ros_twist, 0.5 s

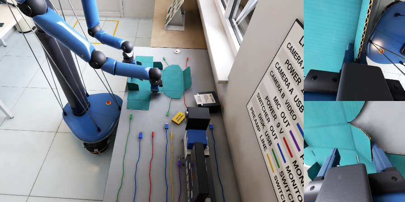R 599 -21 793, -10 40 -91, 23 -88 -42, 71. L 384 71 758, 11 -18 -98, -96 -26 -6, 7. Base. Camera 860 -898 1720, -20 63 -75, 95 32 1

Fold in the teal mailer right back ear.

right_twist: {linear: {x: -0.039, y: 0.155, z: 0.001}, angular: {x: -0.28, y: -0.07, z: 0.00}}
right_gripper: {position: 0.085}
left_twist: {linear: {x: 0.000, y: 0.000, z: -0.009}, angular: {x: -0.01, y: 0.01, z: 0.00}}
left_gripper: {position: 0.000}
cmd_vel: {linear: {x: 0.000, y: 0.000}, angular: {z: 0.000}}
